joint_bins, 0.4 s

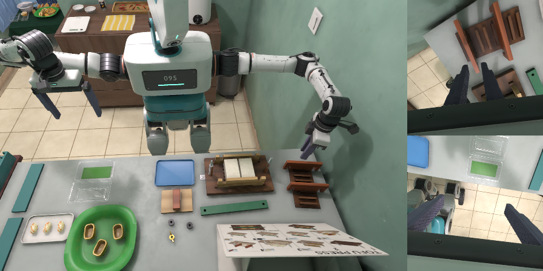R joints 158 70 -114 119 130 -114 53, 280 -320 1111, 0 0 -100, 0 -100 0, 128. L joints 111 83 -99 93 94 -101 79, 402 508 948, 2 -2 -100, 93 -37 2, 26. Torso joints 300. Base. Camera 849 53 1712, -59 7 -80, 9 100 2

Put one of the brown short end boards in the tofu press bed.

128 128 128 128 128 128 128 255 112 131 122 111 122 143 151 52 128 128 128 128
